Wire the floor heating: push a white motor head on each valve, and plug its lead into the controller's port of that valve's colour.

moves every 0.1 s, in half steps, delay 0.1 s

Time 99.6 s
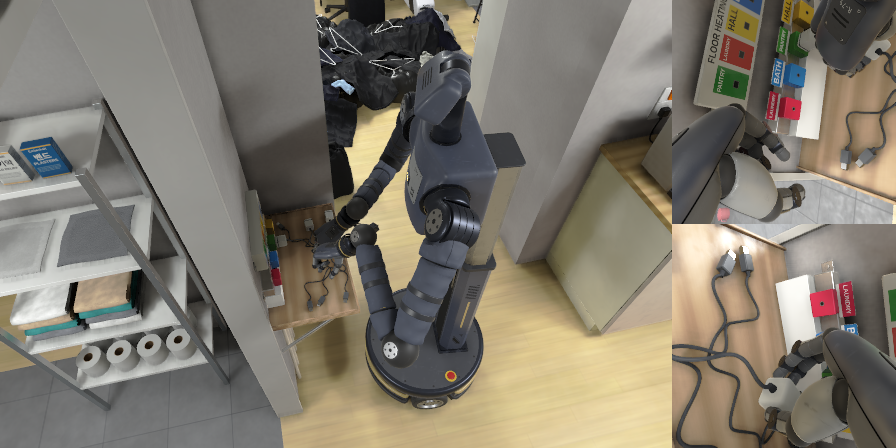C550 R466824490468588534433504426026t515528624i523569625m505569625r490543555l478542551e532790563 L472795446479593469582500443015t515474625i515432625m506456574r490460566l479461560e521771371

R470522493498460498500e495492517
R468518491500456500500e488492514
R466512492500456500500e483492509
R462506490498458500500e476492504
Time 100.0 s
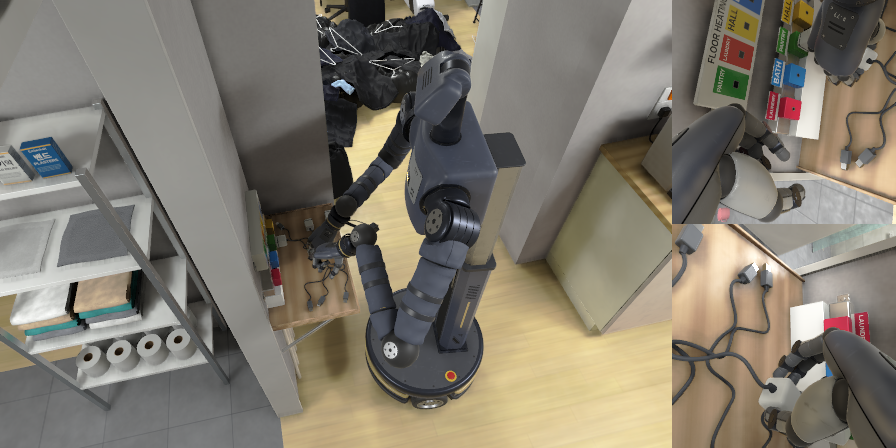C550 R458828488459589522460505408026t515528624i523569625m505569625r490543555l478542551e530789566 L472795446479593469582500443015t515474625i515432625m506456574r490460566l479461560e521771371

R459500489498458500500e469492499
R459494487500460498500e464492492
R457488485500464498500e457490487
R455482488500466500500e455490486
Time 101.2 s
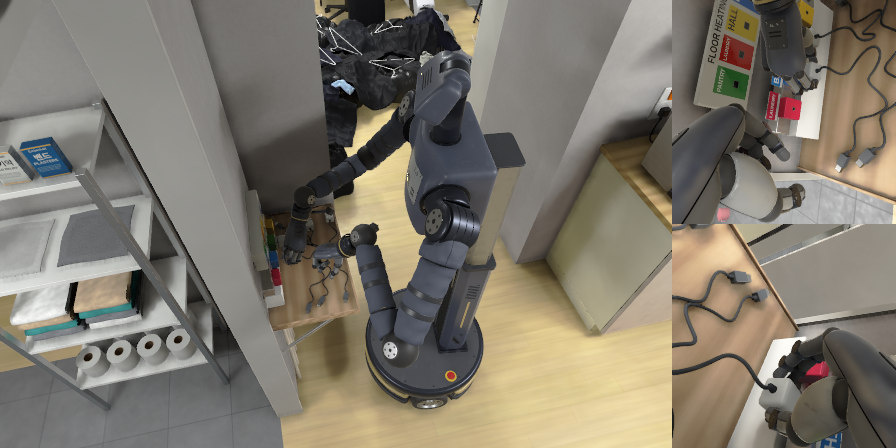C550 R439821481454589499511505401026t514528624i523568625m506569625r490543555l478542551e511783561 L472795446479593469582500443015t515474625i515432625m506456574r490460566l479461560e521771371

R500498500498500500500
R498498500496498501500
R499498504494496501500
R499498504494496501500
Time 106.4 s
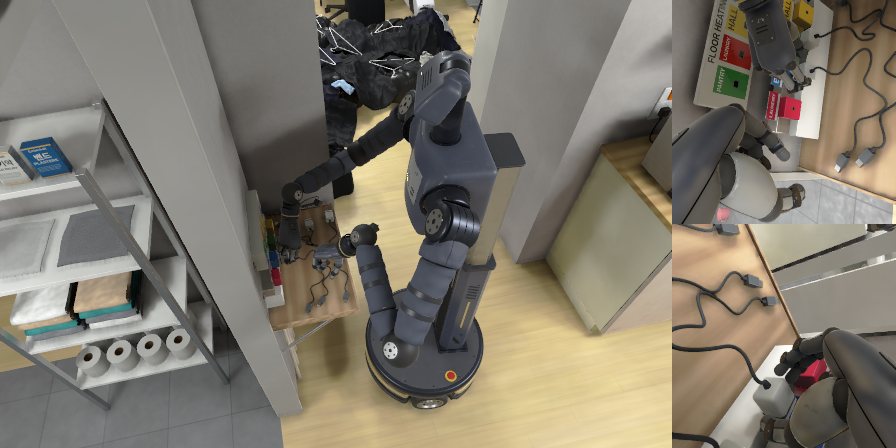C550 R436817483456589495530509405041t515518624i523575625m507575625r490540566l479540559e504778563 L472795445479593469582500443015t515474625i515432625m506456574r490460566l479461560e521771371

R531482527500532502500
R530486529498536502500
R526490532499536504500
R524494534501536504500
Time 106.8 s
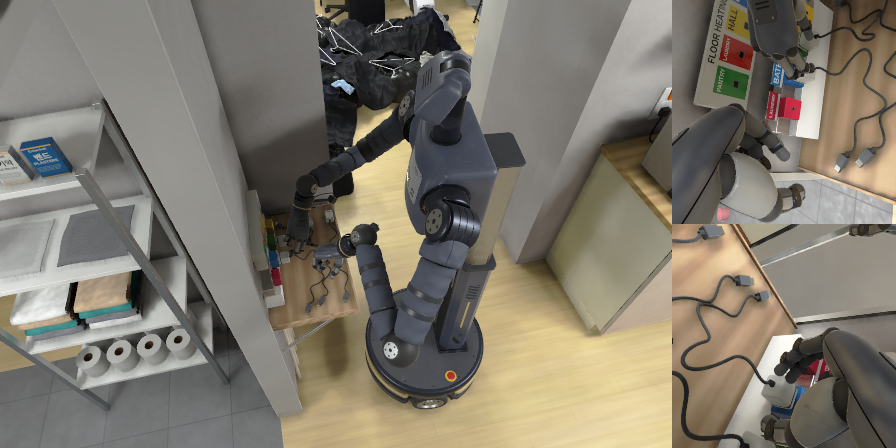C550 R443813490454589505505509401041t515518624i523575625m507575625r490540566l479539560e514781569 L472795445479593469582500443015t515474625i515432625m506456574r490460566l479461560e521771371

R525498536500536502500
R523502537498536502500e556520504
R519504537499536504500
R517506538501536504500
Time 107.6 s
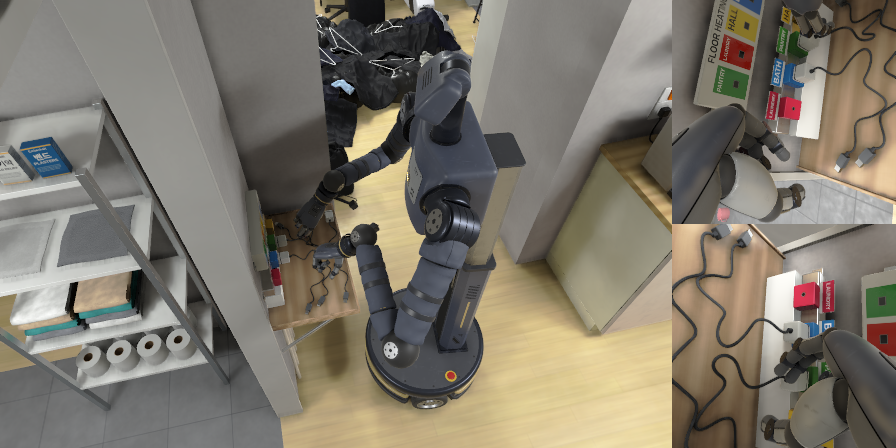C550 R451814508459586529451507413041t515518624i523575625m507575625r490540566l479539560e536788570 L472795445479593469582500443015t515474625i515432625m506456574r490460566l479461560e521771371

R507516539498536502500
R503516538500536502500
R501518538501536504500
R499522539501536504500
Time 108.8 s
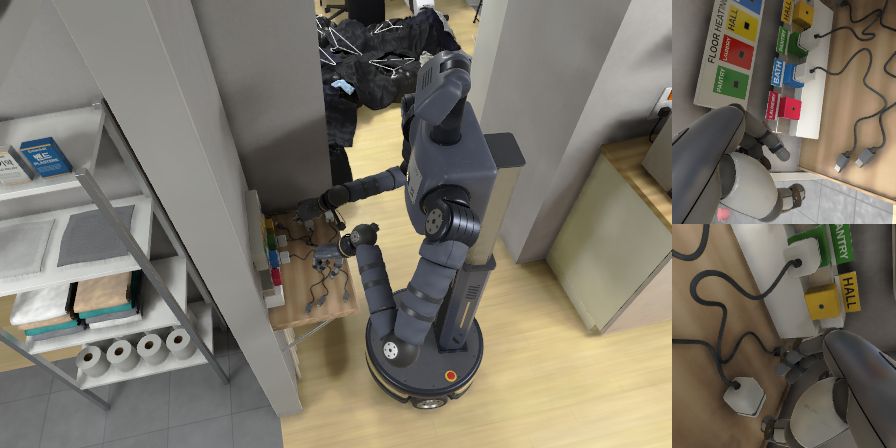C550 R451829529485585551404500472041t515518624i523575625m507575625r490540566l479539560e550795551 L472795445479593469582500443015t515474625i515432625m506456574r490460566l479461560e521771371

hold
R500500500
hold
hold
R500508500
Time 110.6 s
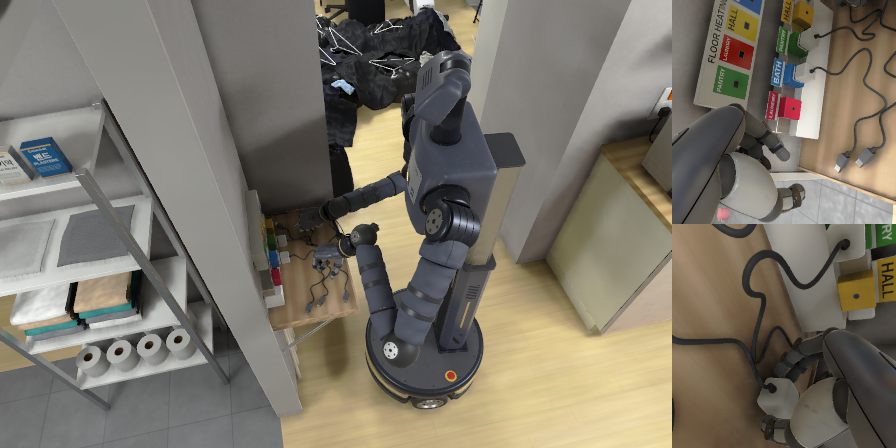C550 R451840529486584552403500474038t515520624i523573625m507573625r490540566l479539560e551796549 L472795445479593469582500443015t515474625i515432625m506456574r490460566l479461560e521771371

Rt500504500i500495500m500495500
Rm500495500
Rt500504500i500495500m500495500
Rt500499500i501500500m500499500
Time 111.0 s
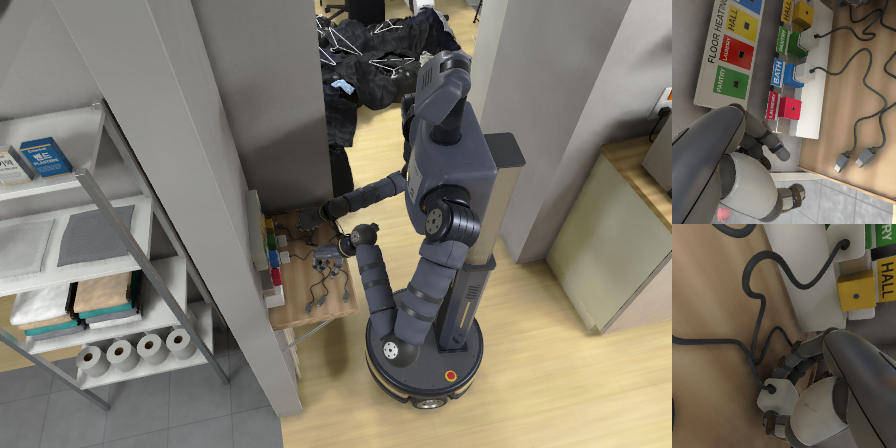C550 R451840529486584552403500474030t515523624i523568625m507568626r490540566l479539560e551796549 L472795445479593469582500443015t515474625i515432625m506456574r490460566l479461560e521771371

Rt501511498i500496499m499495498r500500499l500501499
Rt502522494i499491497m499491496r500500497l501500497
Rt503529490i498487496m499487494
R500498500t502527491r500500497l501501497
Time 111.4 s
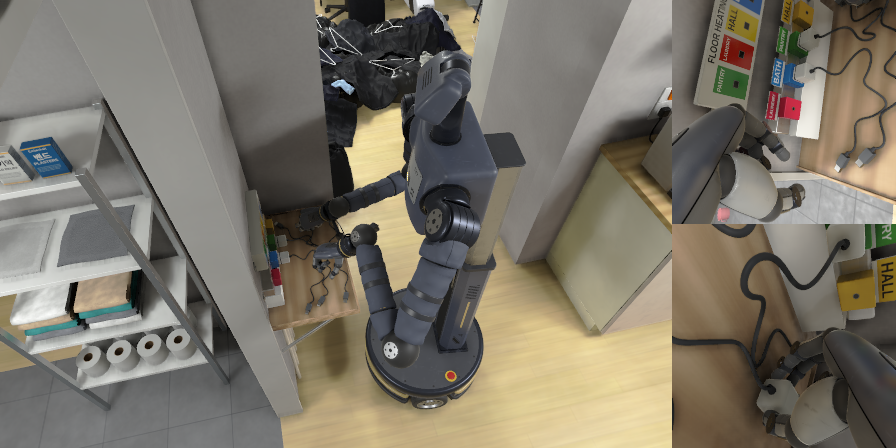C550 R451840529486584552403500474027t515525624i524567625m506567625r490540564l479539558e551796549 L472795445479593469582500443015t515474625i515432625m506456574r490460566l479461560e521771371

R502492498500498500500t502528491i498486496m500486494r500500497l501500497
R505482493500494500500t502527491
R511470482500486500500r500500497l500500498
R517460469500478500500
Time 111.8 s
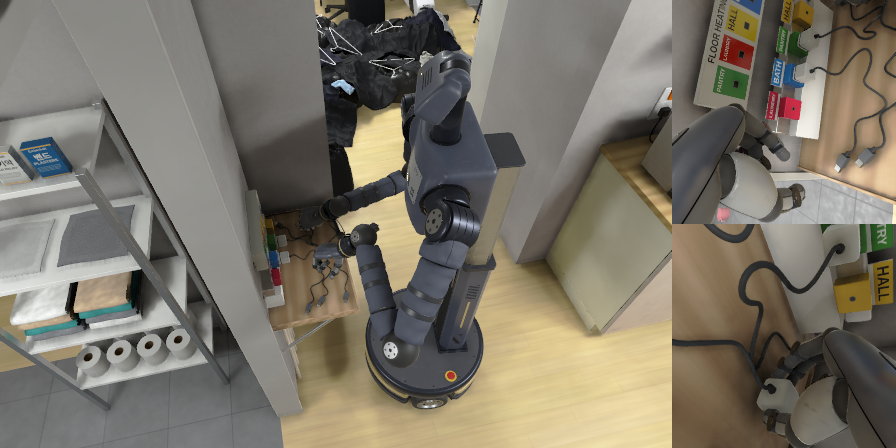C550 R451838528484584551404500471026t515525624i523566625m507566625r490540561l479539555e552795551 L472795445479593469582500443015t515474625i515432625m506456574r490460566l479461560e521771371

R523458457500470500500r500500497l500500498
R526460451500466500500
R525464447500464500500r499501498l500501498
R523468445500464500500
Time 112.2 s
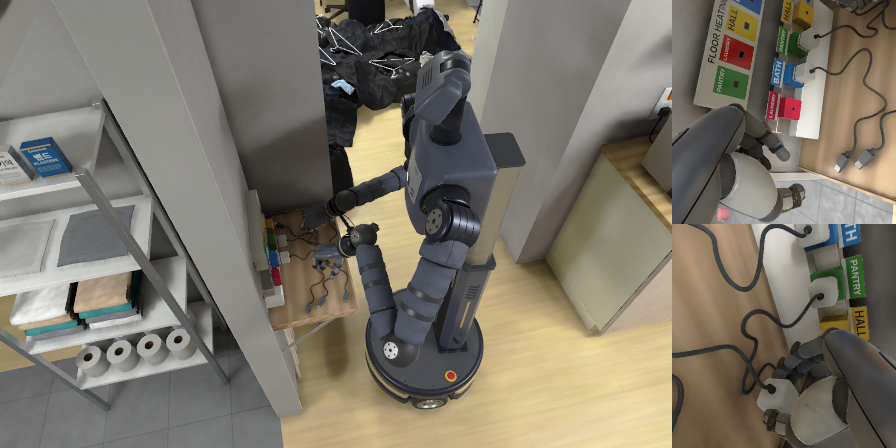C550 R456829518472584546414500449026t515525624i523566625m507566625r491540558l479539553e553794557 L472795445479593469582500443015t515474625i515432625m506456574r490460566l479461560e521771371

R520470442500464500500
R520472440500462500500r500501499l500501499
R518474440500462500500
R516478438500464498500
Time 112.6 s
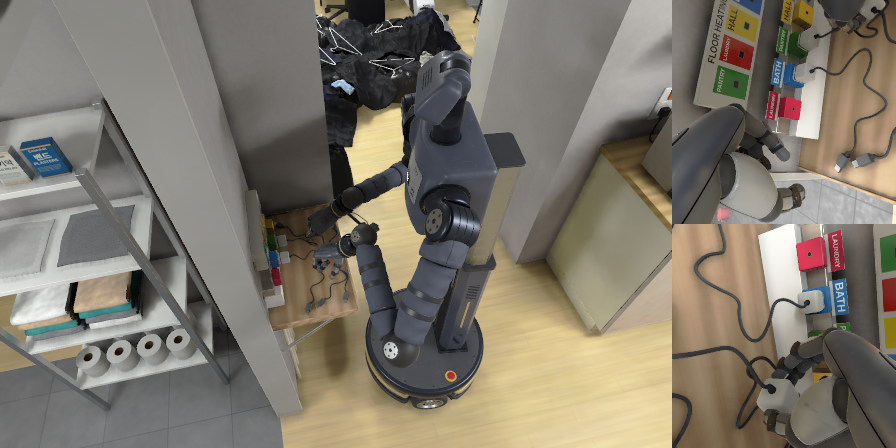C550 R460822505460584537432500427026t515525624i523566625m507566625r490541557l478541551e550793561 L472795445479593469582500443015t515474625i515432625m506456574r490460566l479461560e521771371

R511480437498464498500r500502499l500501500
R507482436498464500500
R503486435500464500500
R499490435500464500500
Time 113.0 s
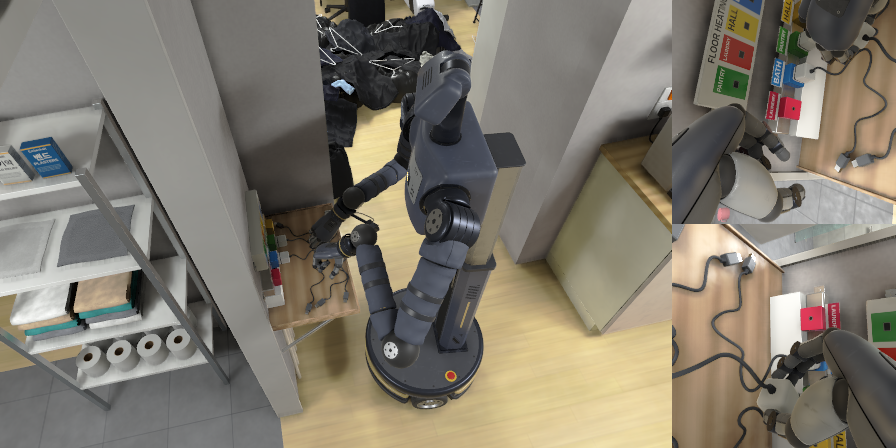C550 R462818490452584525455500411026t515525624i523566625m507566625r490543556l478542551e541792561 L472795445479593469582500443015t515474625i515432625m506456574r490460566l479461560e521771371

R491492437498464500500
R483496438498462500500
R472502442500462500500
R462508448500464498500
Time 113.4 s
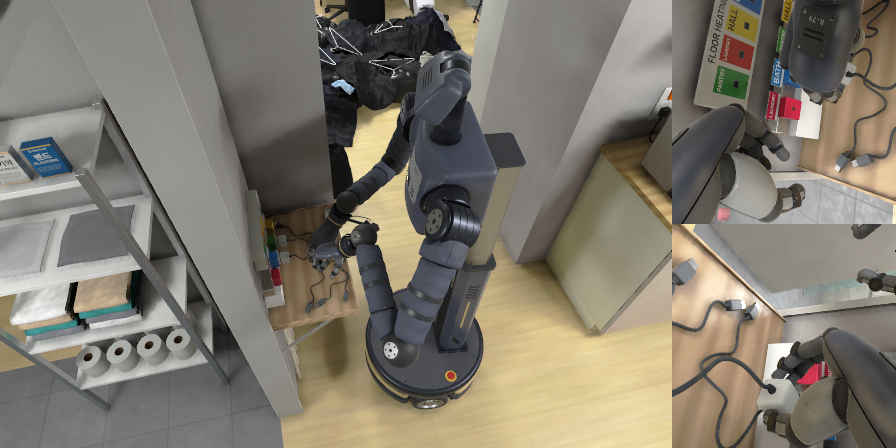C550 R459817475446584510482500402026t515525624i524566625m507566625r490543556l478542551e527790560 L472795445479593469582500443015t515474625i515432625m506456574r490460566l479461560e521771371

R456512455498464498500
R451514462498464500500
R449514474500470500500
R453512484500476500500
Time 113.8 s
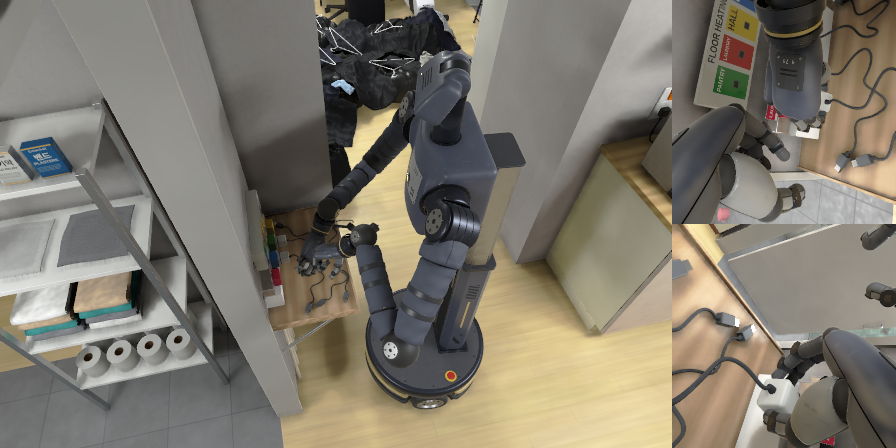C550 R449820465446584496509500400026t515525624i524566625m507566625r490543556l478542551e510784558 L472795445479593469582500443015t515474625i515432625m506456574r490460566l479461560e521771371

R466508492498484500500
R479504496498492500500
hold
hold
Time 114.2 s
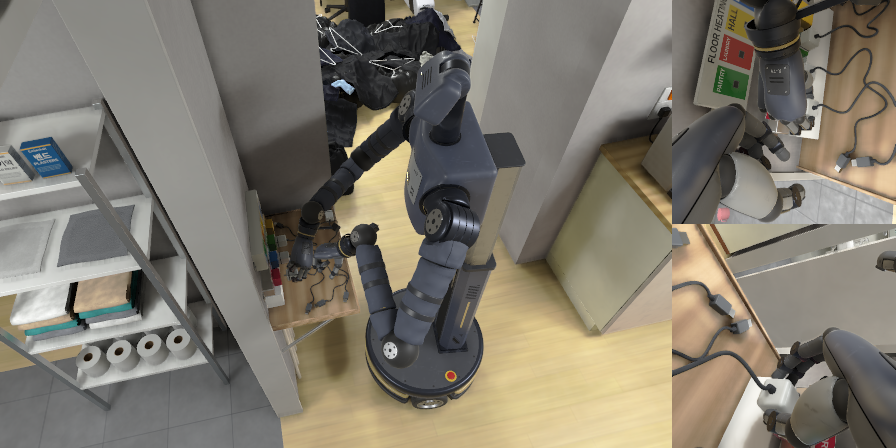C550 R442821463447584490519500402026t515525624i523566625m507566625r490543556l478542551e504781557 L472795445479593469582500443015t515474625i515432625m506456574r490460566l479461560e521771371

hold
hold
R498498500
R496498501498500498500
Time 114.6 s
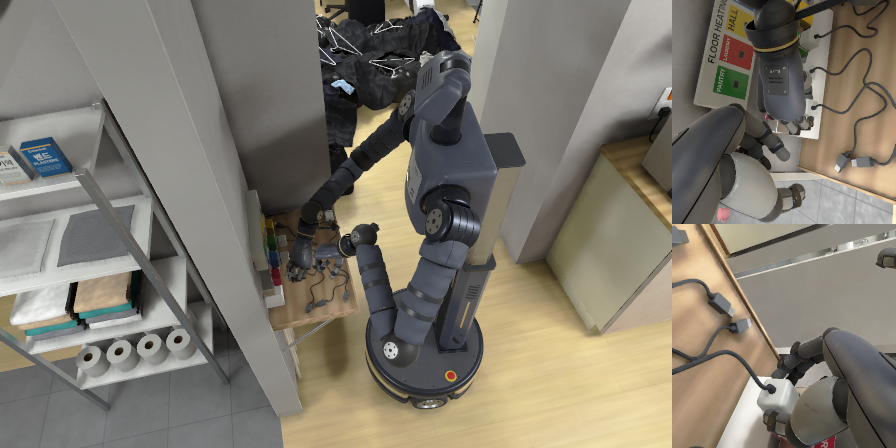C550 R442821463447584490519500402026t515525624i524566625m507566625r490543556l478542551e504781557 L472795445479593469582500443015t515474625i515432625m506456574r490460566l479461560e521771371

hold
R498498502498500498500
R498498500
R494498499
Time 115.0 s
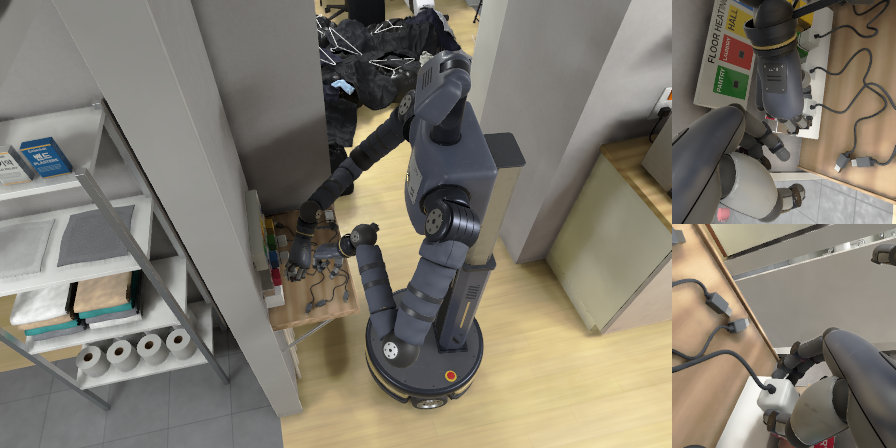C550 R441821463448584488519498402026t515525624i523566625m507566625r490543556l478542551e504781557 L472795445479593469582500443015t515474625i515432625m506456574r490460566l479461560e521771371

R493498497
R493500497
R494500499
R494500499502498502500
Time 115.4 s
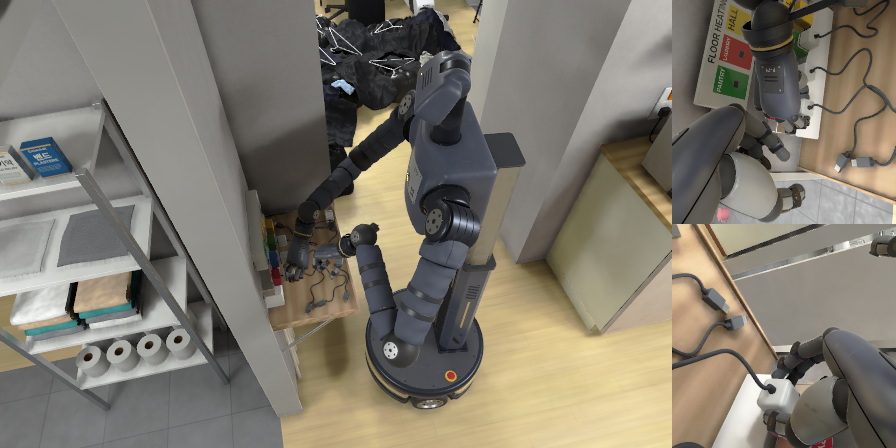C550 R440821463448584488519498402026t515525624i524566625m507566625r490543556l478542551e503780556 L472795445479593469582500443015t515474625i515432625m506456574r490460566l479461560e521771371

R492498499504494501500
R486498498507490503500
R484498499507488503500
R481498497507488503500
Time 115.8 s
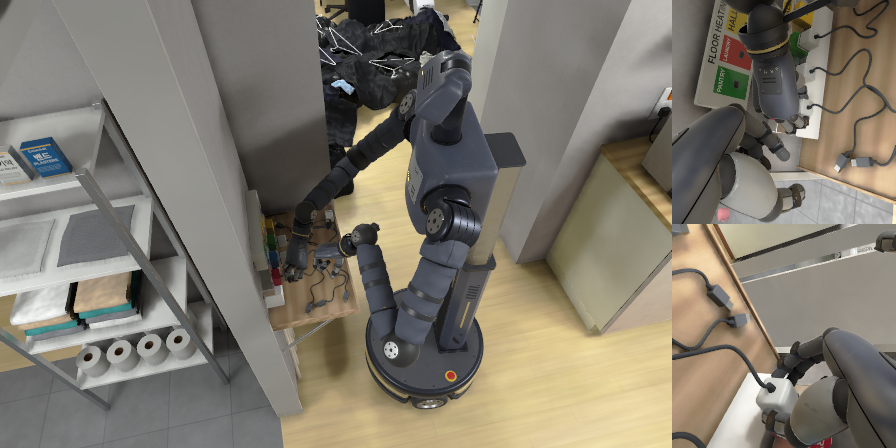C550 R439821463448584488525502403026t517525624i524567625m507566625r490543556l478542551e500778556 L472794446479593469582500443015t515474625i515432625m506456574r490460566l479461560e521771371

R477496498507488503500
R475496498509488503500m498487496
R473496499509488505500
R469498499507488505500t495527491
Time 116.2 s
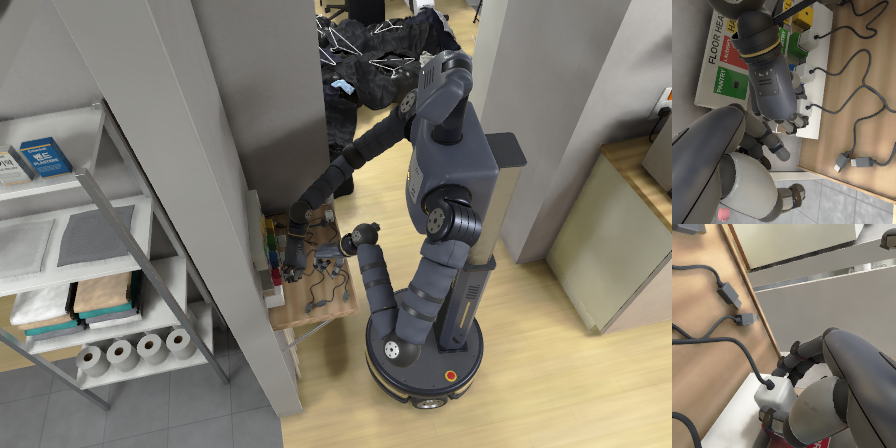C550 R438821462448585489535508407025t522526624i524568625m506565625r490543556l478542551e495775554 L473794446479593469582500443015t515474625i515432625m506456574r490460566l479461560e521771371

R465498500507488505500t497526491m499487494
R465498498507488505500
R471496499
hold
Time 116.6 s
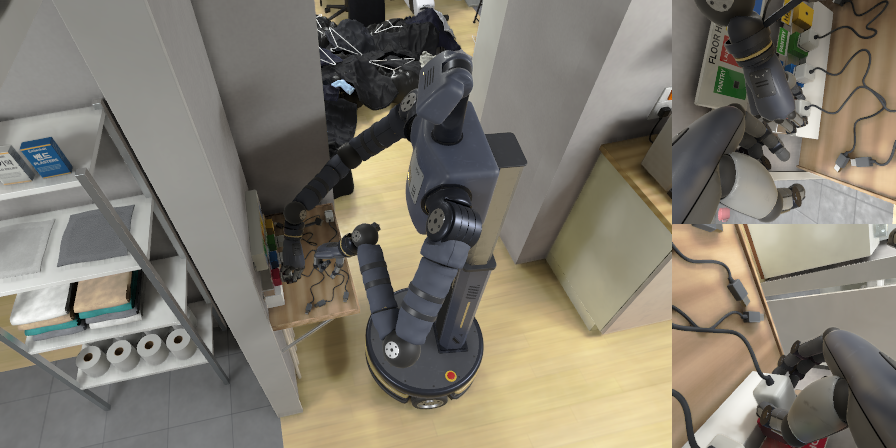C550 R436821462449585488542513410025t525528623i524570626m506566625r490543556l478542551e492773552 L473794446479593469582500443015t515474625i515432625m506456574r490460566l479461560e521771371

hold
hold
R480498500498504502500
R488498500496508501500
R494498501494508501500
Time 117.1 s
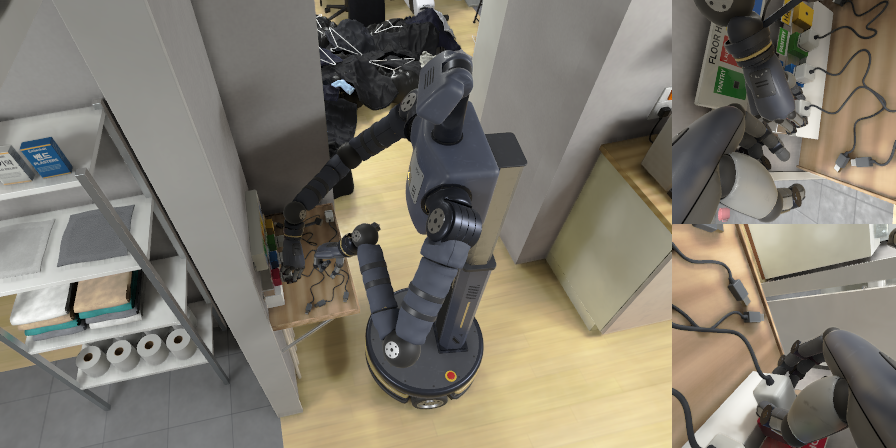C550 R436821462449585489540512409025t524528623i524570626m506566625r490543556l478542551e493774553 L472794446479593469582500443015t515474625i515432625m506456574r490460566l479461560e521771371

R500498502494508501500
R500498502
R500498500498504498500
R500498500t498526491
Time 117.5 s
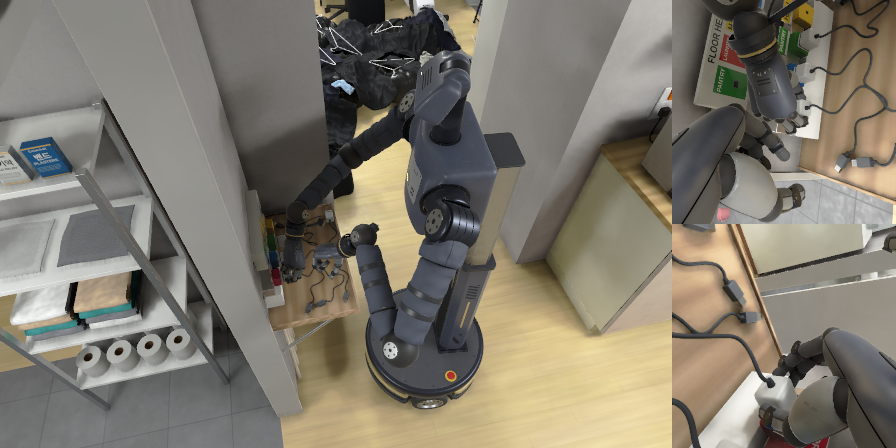C550 R437821462449585488537509407025t521527624i523569626m506566625r490543556l478542551e495775554 L472795445479593469582500443015t515474625i515432625m506456574r490460566l479461560e521771371

hold
hold
Rt499513496i499492498m500493497 L498508500498504502500
Rt500501500i500500501m500499500 L496520501497508505500
Rt500499500i500502500m500501500 L494540501493514507500
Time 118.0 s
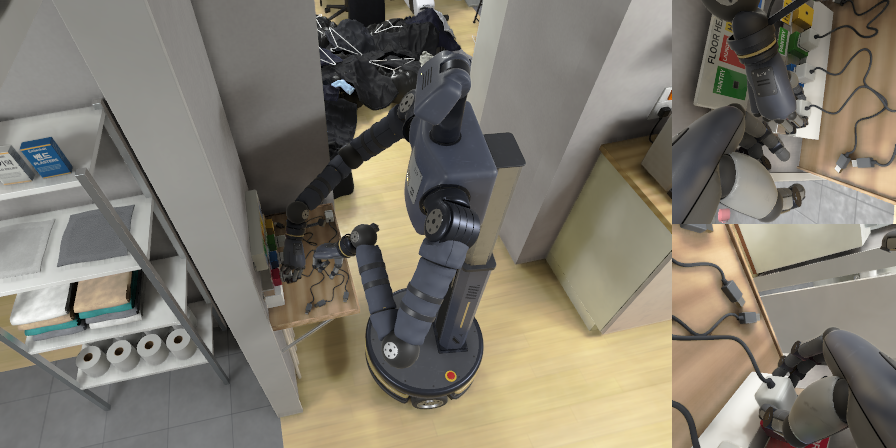C550 R437821462449585488536509407026t521527624i523569626m506566625r490543556l478542551e495775554 L471796446477592469581500442015t515474625i515432625m506456574r490460566l479461560e522770370

R502498502t500498500i500503500m500503500 L490560502490520512500
R505492505t500497499i500503499m500504499 L489572504488526514500
R512484510t498493500i500506499m500507499r500499502l500499501 L489578504486530515500
R523472524500506500500t496494501i500504500m500506500r500497503l501498505 L490582502487530517500e518496487
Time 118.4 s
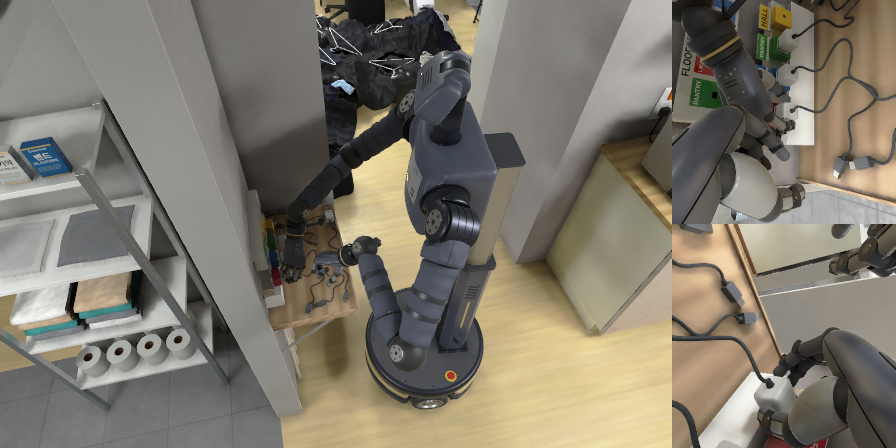C550 R438819463449585488536509407033t521524623i523573626m506570625r490543556l478542551e495775556 L468809446464587467570502429015t515474625i515432625m506456574r490460566l479461560e527771368

R534462541500512498500t495496501i500502500r500499505l500499503 L492582501489530516500
R540460564497520494500i500499500r500499503l501498505 L494578503488530514500
R542462580497526492500t497500500r500501504l501499504 L496570503488526512500
R540470590497530492500r500499505 L498548502492518510500
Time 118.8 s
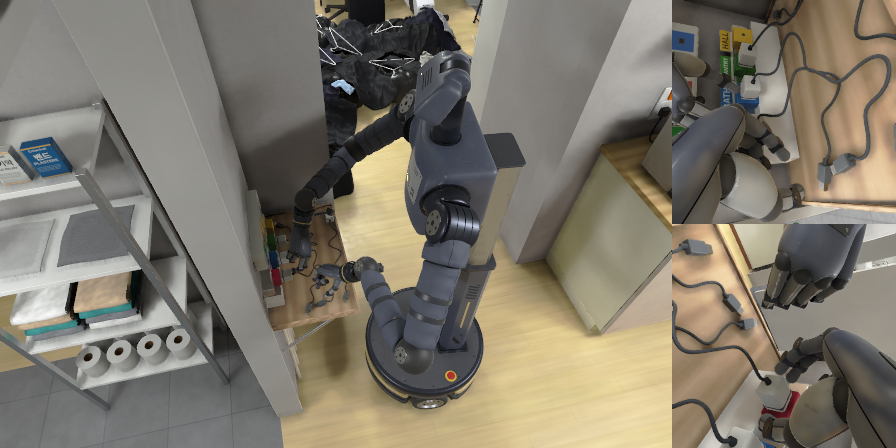C550 R445811474450586493525507404043t517518624i523576626m506576625r490541561l478540556e502774570 L466827446447579468552501415015t515474625i515432625m506456574r490460566l479461560e530771367

R535476595497530492500r500499505l500500502 L500530500497512507500
R533482596497530492500l500500502 L500514500499506504500
R531486598497530494500l500500501
R530490600497530494500
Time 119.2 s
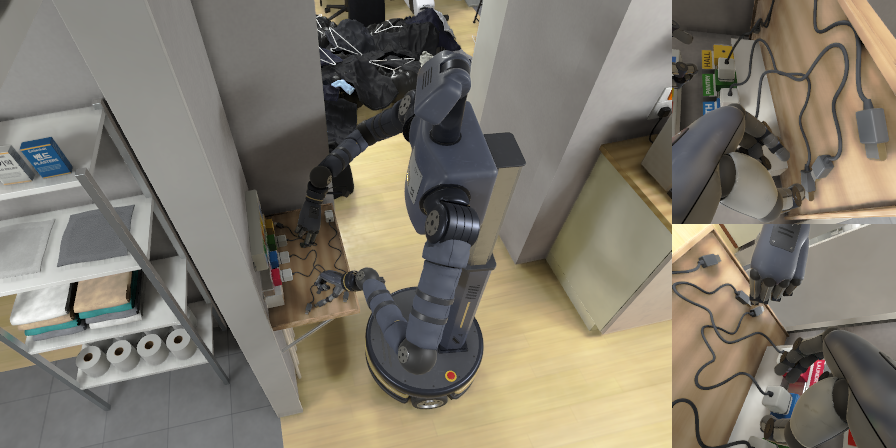C550 R453806496454589501503503400042t515518624i523576625m506576625r490540566l479539559e516769588 L466833447441575470545500411015t515474625i515432625m506456574r490460566l479461560e531772367

R528492601497530492500
R526494601497530492500
R526496599499530492500
R522498592499528494500 L500500498
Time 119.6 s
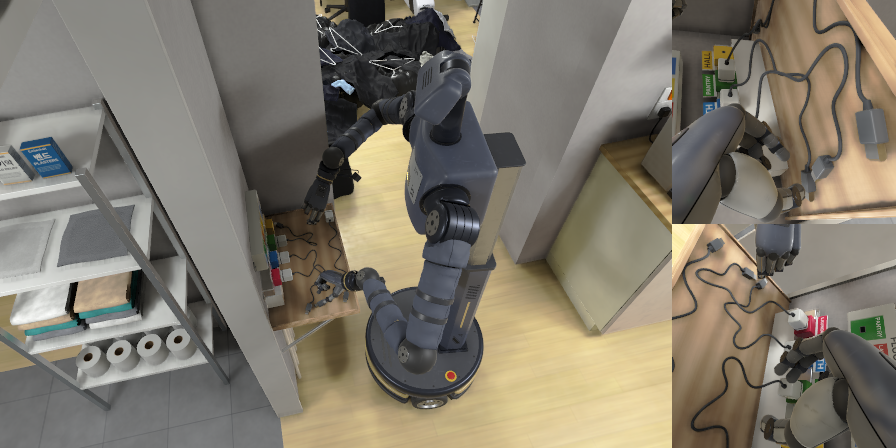C550 R460805519460591509480501402042t515518624i523576625m506576625r490540566l479539560e531757603 L466832447441575470546500411015t515474625i515432625m506456574r490460566l479461560e531772367

R519500582497524494500
R514500558497516496500
R508500535500510498500
R503500516
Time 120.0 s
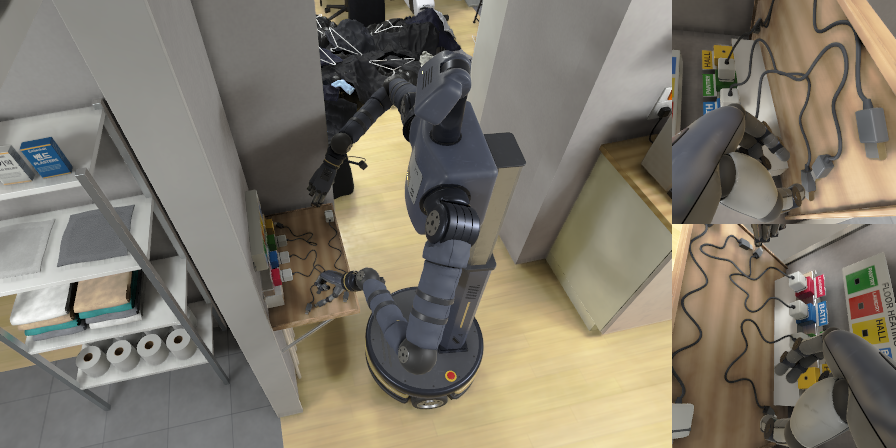C550 R464804534465593513465500406042t515518624i523576625m506576625r490540566l479539560e538743611 L466832447441575470546500411015t515474625i515432625m506456574r490460566l479461560e531772367

hold
hold
L500508500
L500518502500502498500
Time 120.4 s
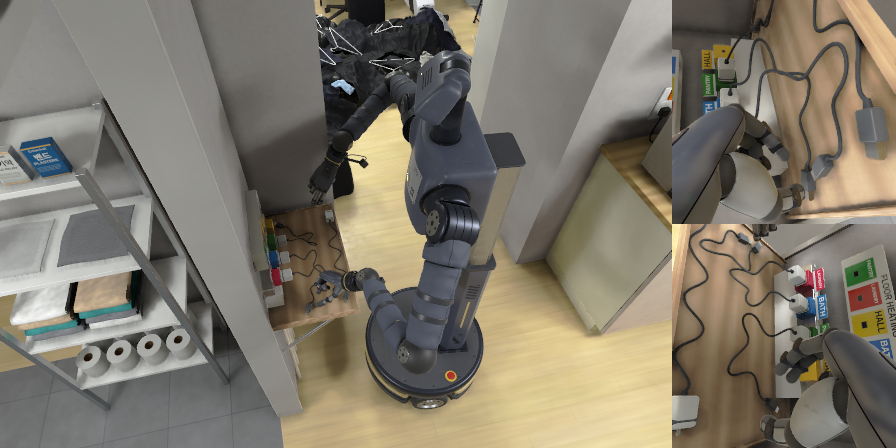C550 R464804536465593514464500407042t515518624i523576625m506576625r490540566l479539560e538743611 L465833446441575470546500411015t515474625i515432625m506456574r490460566l479461560e532772367

L500528502
L498534502500502498500
L500532500
L502526500500502500500
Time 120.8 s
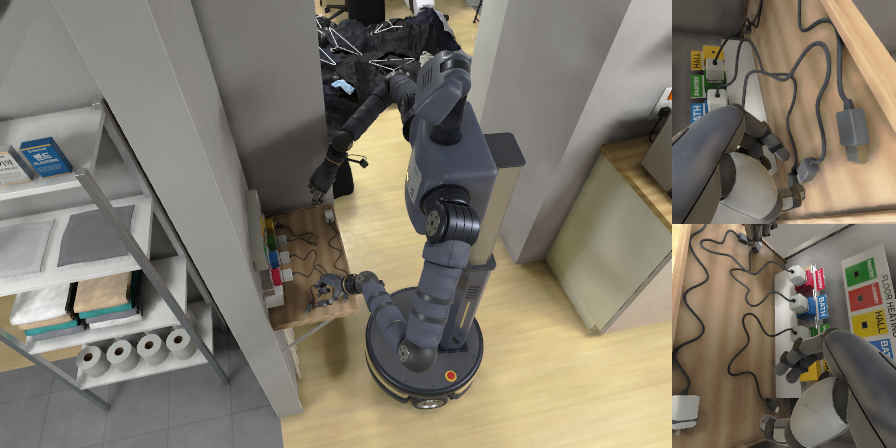C550 R464804536465593514464500407042t515518624i523576625m506576625r490540566l479539560e538743611 L465839447442576470544499410015t515474625i515432625m506456574r490460566l479461560e532774369

L500518500
L500510500
L500506500
hold
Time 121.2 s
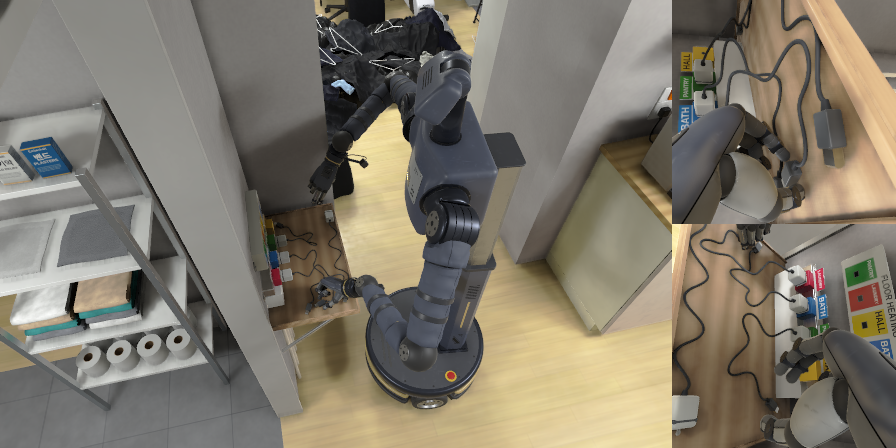C550 R464804536465593514464500407042t515518624i523576625m506576625r490540566l479539560e538743611 L465843447441576471544499410015t515474625i515432625m506456574r490460566l479461560e533775370

hold
Lt501494499i501503500
Li501504500
Lt501494500
Lt500496500i500505500
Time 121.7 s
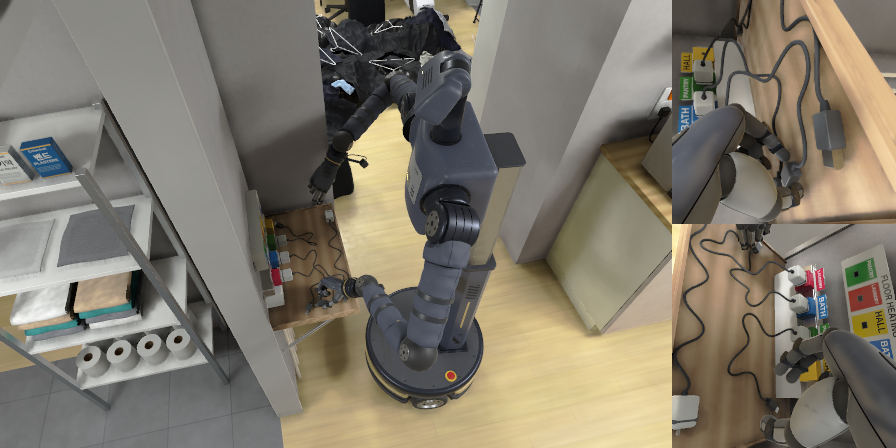C550 R464804536465593514464500407042t515518624i523576625m506576625r490540566l479539560e538743611 L465842447441576471544499410010t515470624i515434625m506456574r490460566l479461560e533775370

R500500500 Lt500497500i500505500
Lt500496500i500506500
Lt500496500i501507500
Lt500496500i501508499
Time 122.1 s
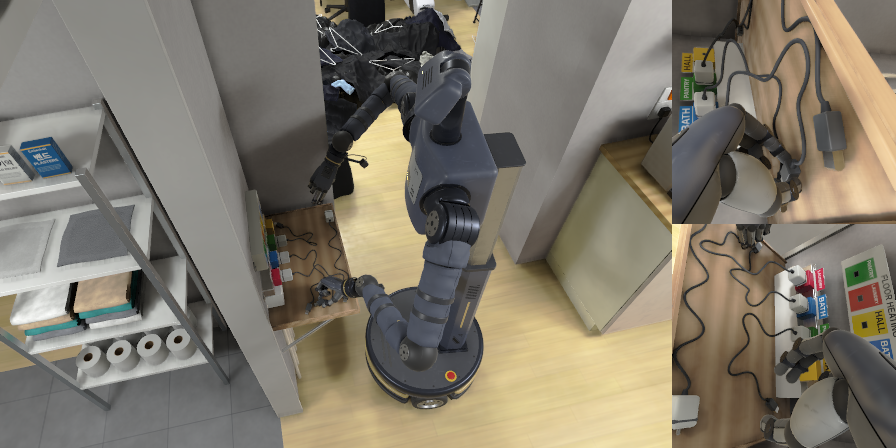C550 R464805536465593514464500407042t515518624i523576625m506576625r490540566l479539560e538743611 L465842447441576471544500410006t515467624i515436626m506456574r490460566l479461560e533775370

Lt500497499i501507498
Lt501489496i502513495m500500498r500499498l500499498
Lt502482493i503520492m500500497r500500497l500500497
Lt503480492i504521492m500500497r500500497
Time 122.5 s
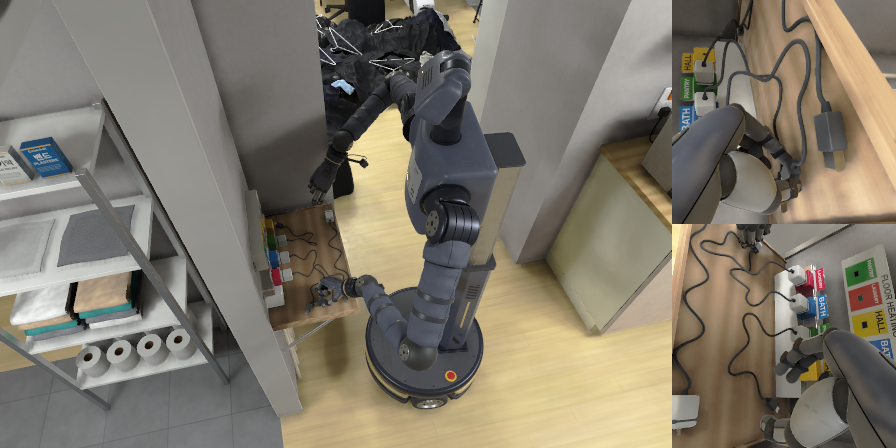C550 R464805536465593514464500407042t515518624i523576625m506576625r490540566l479539560e538743611 L465842447441576471544500410003t515466624i515439626m506456573r490460565l479461559e533775370

L502502498t502481493m500500497r500500497l501500497
L502494498m500500497r500500497
L500484502m500500497r500500497l501499498e487490494
L496460511498502500500t502484494i502518493m500500497r500500497l500500498
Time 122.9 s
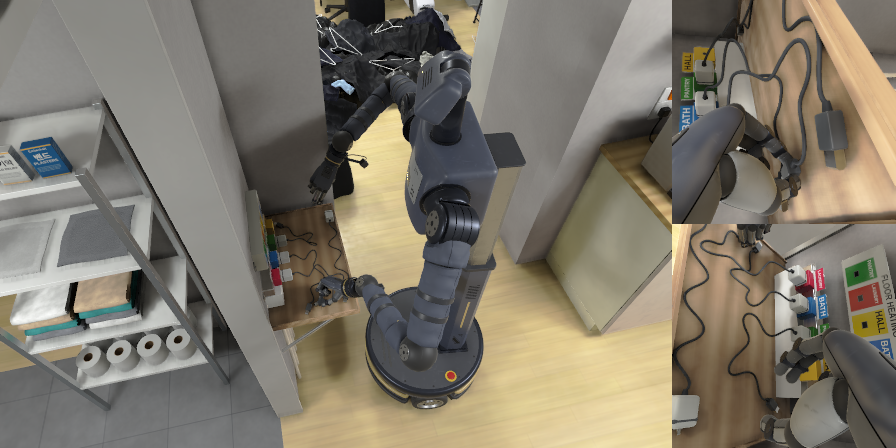C550 R464805536465593514464500407042t515518624i523576625m506576625r490540566l479539560e538743611 L466842447442576471544499410003t515465624i517439626m506456569r490460562l479461555e532774370

L493440519498506500500t501490497i500512496m500500497l500500498
L491428530498506498500t501492498i500510497m500500497r500499497l500500498
L487420539500506498500m500500497l500499498
L482418548500508500500t502491497m500500497r500499498
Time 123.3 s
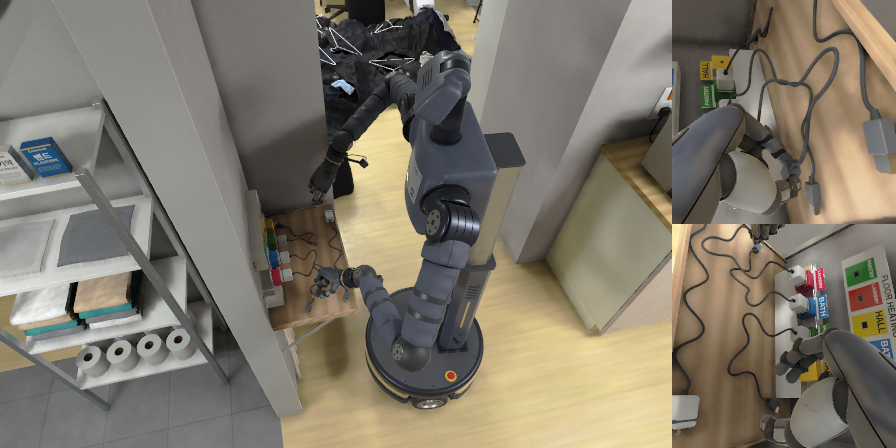C550 R464804536465593514464500407042t515518624i523576625m506576625r490540566l479539560e538743611 L464828452441576472540498409004t515466624i515439626m506456566r490460558l479460553e525771370

L479418552498508500500m500499498r500499498l500499499
L473420554498508500500e436488531
L469424556498508500500e433484536
L463428557498508500500r499498499l500499499e432482542
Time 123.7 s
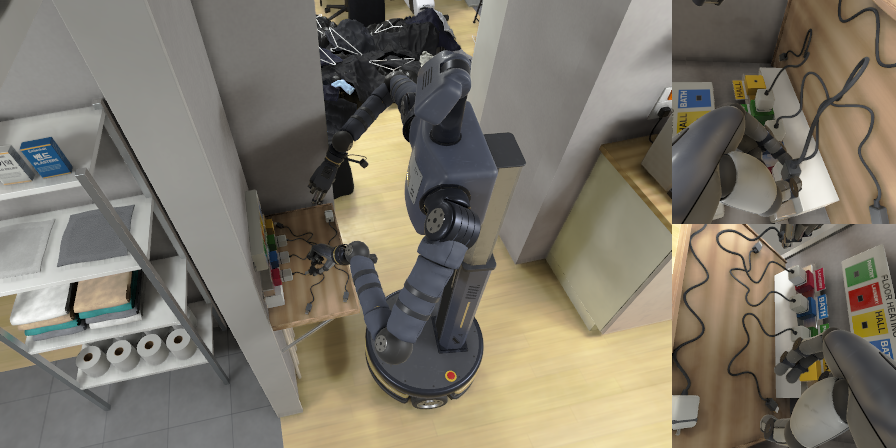C550 R464805536465593514464500407042t515518624i523576625m506576625r490540566l479539560e538743611 L458810464439575475534497406004t515466624i515439626m506455563r490459556l478459551e511769376

L459432556500508500500
L451438553500508500500
L442444551500508500500
L432458540500508500500
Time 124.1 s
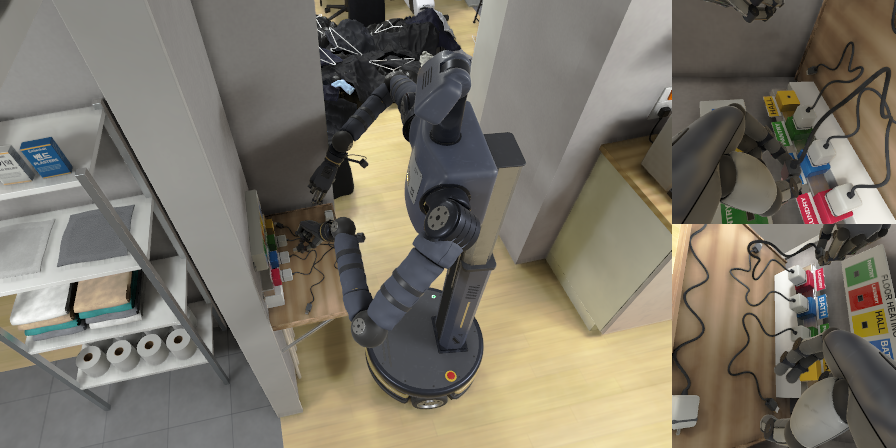C550 R464805536465593514464500407042t515518624i523576625m506576625r490540566l479539560e538743611 L448795477437575479528497404004t516466624i515439626m506455563r490457556l478458551e498764387

L430472529500508500500t501489497
L438486515500506500500t501487496i502512496
L448496505500504500500t501485495i502514495
L465502500t502484494i503516494
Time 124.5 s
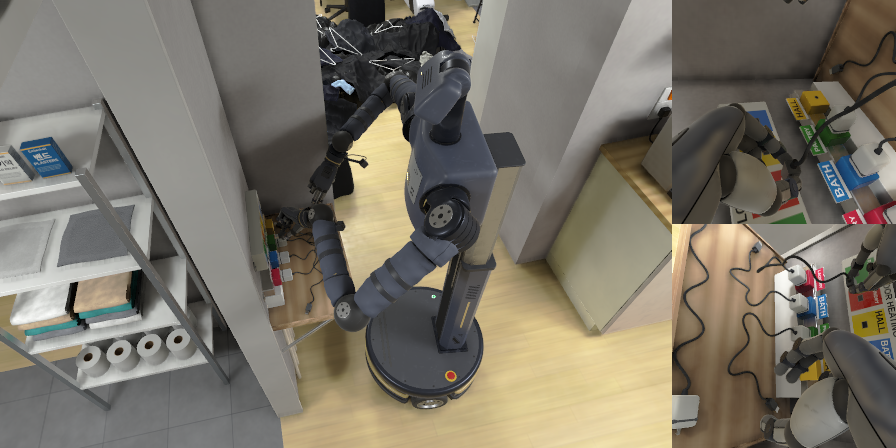C550 R464805536465593514464500407042t515518624i523576625m506576625r490540566l479539560e538743611 L434790482437575481524496403004t515466624i516439626m506455563r490457556l478458551e491758392

L481504497500502502500t502490497i502510497m500500499
L491502497t501491498i501509498
hold
Li501510497
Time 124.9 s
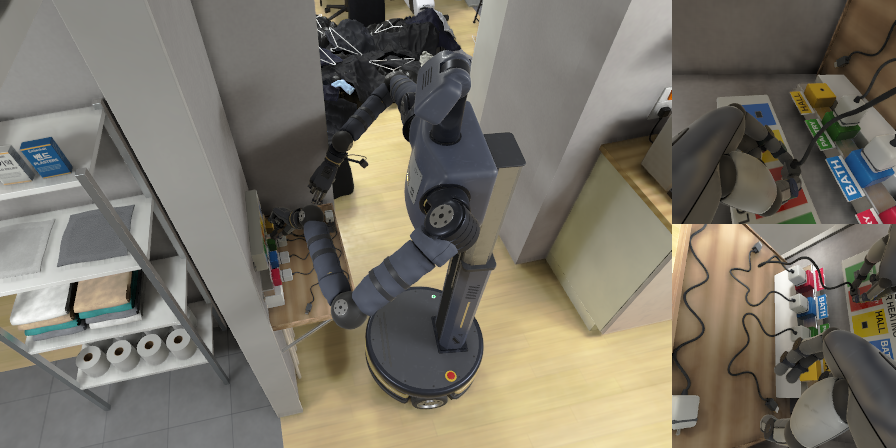C550 R464805536465593514464500407042t515518624i523576625m506576625r490540566l479539560e538743611 L430791482436575482522496403004t515466624i516439626m506455562r490457556l478458551e490758392

hold
hold
L500498498502504502500
L499498496504508501500
